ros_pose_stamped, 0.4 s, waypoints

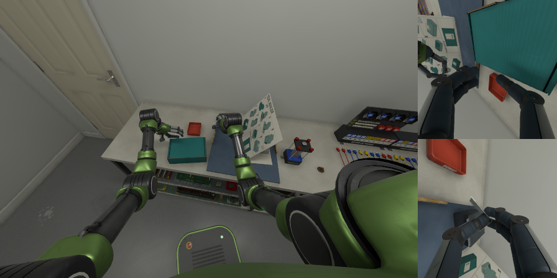R 755 -223 184, 91 8 -42, 42 1 91, 0, tips 0 -5 143, 12 3 145, -12 3 145. L 701 52 157, 1 -73 -68, 24 66 -71, 30, tips 0 24 145, 12 -23 147, -12 -23 147. Base. Head -12 52. Camera 109 -16 843, 60 -13 -79, -21 -98 0
right_pose: {position: {x: 0.7554, y: -0.2229, z: 0.1844}, orientation: {x: 0.576, y: 0.613, z: 0.405, w: 0.358}}
right_gripper: {position: 0.0000}
right_thumb: {thumb_x: 0.0000, thumb_y: -0.0049, thumb_z: 0.1433}
right_index: {index_x: 0.0115, index_y: 0.0031, index_z: 0.1455}
right_middle: {middle_x: -0.0115, middle_y: 0.0034, middle_z: 0.1452}
left_pose: {position: {x: 0.7009, y: 0.0517, z: 0.1567}, orientation: {x: 0.109, y: 0.911, z: -0.395, w: 0.055}}
left_gripper: {position: 0.0297}
left_thumb: {thumb_x: 0.0000, thumb_y: 0.0239, thumb_z: 0.1455}
left_index: {index_x: 0.0115, index_y: -0.0229, index_z: 0.1470}
left_middle: {middle_x: -0.0115, middle_y: -0.0229, middle_z: 0.1468}
base: {forward: 0.0000, left: 0.0000, turn_left: 0.000}
head: {pan: -0.208, tilt: 0.906}

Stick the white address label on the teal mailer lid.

right_pose: {position: {x: 0.6792, y: -0.1157, z: 0.1750}, orientation: {x: 0.550, y: 0.600, z: 0.436, w: 0.384}}
right_thumb: {thumb_x: 0.0000, thumb_y: 0.0051, thumb_z: 0.1383}
right_index: {index_x: 0.0115, index_y: -0.0079, index_z: 0.1405}
right_middle: {middle_x: -0.0115, middle_y: -0.0066, middle_z: 0.1402}
left_pose: {position: {x: 0.7013, y: 0.0514, z: 0.1565}, orientation: {x: 0.109, y: 0.911, z: -0.395, w: 0.055}}
left_thumb: {thumb_x: 0.0000, thumb_y: 0.0242, thumb_z: 0.1459}
left_index: {index_x: 0.0115, index_y: -0.0233, index_z: 0.1470}
left_middle: {middle_x: -0.0115, middle_y: -0.0233, middle_z: 0.1469}
base: {forward: 0.0000, left: -0.0001, turn_left: -0.001}
head: {pan: -0.206, tilt: 0.907}
